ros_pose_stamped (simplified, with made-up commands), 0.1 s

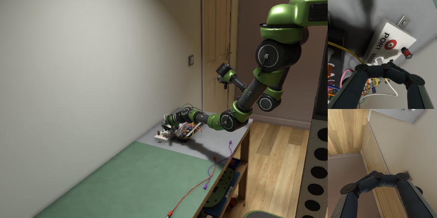R 534 -503 1063, 55 -65 -52, 83 48 28, 0, tips 0 -18 146, 12 -22 97, -12 20 146. L 729 -34 855, 50 -33 -80, 84 42 34, 0, tips 0 18 145, 12 21 97, -12 -20 146. Base. Camera -52 1223 1624, 50 -78 -39, -85 -52 -7
right_pose: {position: {x: 0.5335, y: -0.5034, z: 1.0634}, orientation: {x: 0.493, y: 0.719, z: -0.127, w: 0.473}}
right_gripper: {position: 0.0000}
right_thumb: {thumb_x: 0.0000, thumb_y: -0.0175, thumb_z: 0.1459}
right_index: {index_x: 0.0115, index_y: -0.0218, index_z: 0.0975}
right_middle: {middle_x: -0.0115, middle_y: 0.0197, middle_z: 0.1464}
left_pose: {position: {x: 0.7292, y: -0.0336, z: 0.8552}, orientation: {x: 0.538, y: 0.782, z: 0.004, w: 0.315}}
left_gripper: {position: 0.0000}
left_thumb: {thumb_x: 0.0000, thumb_y: 0.0175, thumb_z: 0.1455}
left_index: {index_x: 0.0115, index_y: 0.0212, index_z: 0.0973}
left_middle: {middle_x: -0.0115, middle_y: -0.0198, middle_z: 0.1462}
base: {forward: 0.0000, left: 0.0000, turn_left: 0.000}

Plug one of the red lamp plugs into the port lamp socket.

right_pose: {position: {x: 0.5332, y: -0.5032, z: 1.0636}, orientation: {x: 0.493, y: 0.719, z: -0.127, w: 0.473}}
right_gripper: {position: 0.0005}
right_thumb: {thumb_x: 0.0000, thumb_y: -0.0176, thumb_z: 0.1459}
right_index: {index_x: 0.0115, index_y: -0.0212, index_z: 0.0970}
right_middle: {middle_x: -0.0115, middle_y: 0.0203, middle_z: 0.1466}
left_pose: {position: {x: 0.7130, y: -0.0210, z: 0.8948}, orientation: {x: 0.504, y: 0.796, z: -0.023, w: 0.336}}
left_thumb: {thumb_x: 0.0000, thumb_y: 0.0177, thumb_z: 0.1452}
left_index: {index_x: 0.0115, index_y: 0.0214, index_z: 0.0978}
left_middle: {middle_x: -0.0115, middle_y: -0.0199, middle_z: 0.1463}
base: {forward: 0.0000, left: -0.0002, turn_left: 0.000}
